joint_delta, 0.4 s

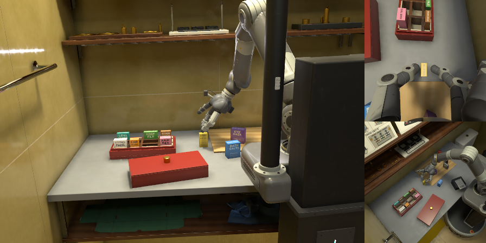R joints -29 31 -26 113 53 60 -54, 584 221 105, 12 58 -81, 99 -14 5, 27, tips 0 -26 176, 30 124 157, 0 24 178, -30 123 159. Torso joints 720. Camera -865 492 606, 95 -11 -31, -13 -99 -4

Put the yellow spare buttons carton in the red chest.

R504530504506541493456491t500505500i500500500m500495500r500502498 T501
